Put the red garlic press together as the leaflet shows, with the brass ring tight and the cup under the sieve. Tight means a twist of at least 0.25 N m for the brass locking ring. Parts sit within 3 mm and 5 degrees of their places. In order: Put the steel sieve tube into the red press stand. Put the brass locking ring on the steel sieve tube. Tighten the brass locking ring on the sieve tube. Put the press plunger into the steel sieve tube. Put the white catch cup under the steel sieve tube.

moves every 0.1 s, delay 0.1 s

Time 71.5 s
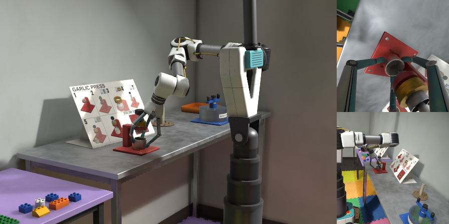C510 R470628775464590523423457548053t500468699i528517699m471517699e516531842

R500500499
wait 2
Rt500502500i495498499m506497499
Rt500501500i500500501m500500501
Rt500499500i501500500m499500500
Rt500498500i501501500m499501500
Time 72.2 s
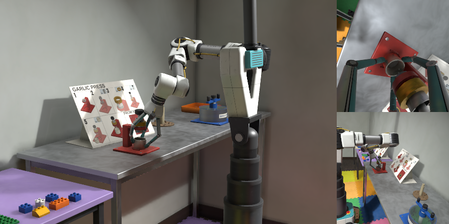C510 R470628775464591523423458548054t500468699i529518700m470518700e516531842

R500499499t500497500i501501499m499501499
R501496498t500497500i502501500m498501500
R505488495t500491500i507503500m493503500
R511478491t500486500i512506500m489506500
R522470485499501499500t500483501i514508500m486508500
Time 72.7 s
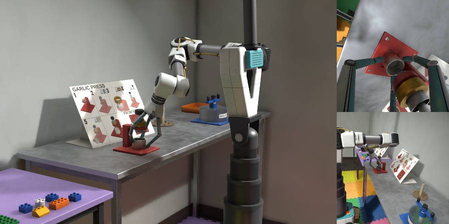C510 R471627775464590523423457548064t500462699i533520700m467520700e516531842

R531466479498500497500t500485501i513507500m487507500e500478495
R537465475496500493500
R538465474494500489500i504502500
R539466474492500486500
R537467475491500485500
